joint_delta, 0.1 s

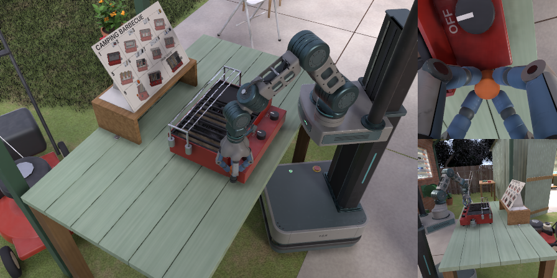R joints -69 50 30 104 0 46 -66, 493 280 110, -1 0 -100, 9 100 0, 26, tips 0 -23 156, 22 0 157, 0 22 157, -22 0 157. Torso joints 583. Base. Camera 658 1142 1167, -6 -69 -72, -100 10 -1

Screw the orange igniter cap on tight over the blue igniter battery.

R499503501498500501538485t500511495i478502489m500479489r522502489 B500500500
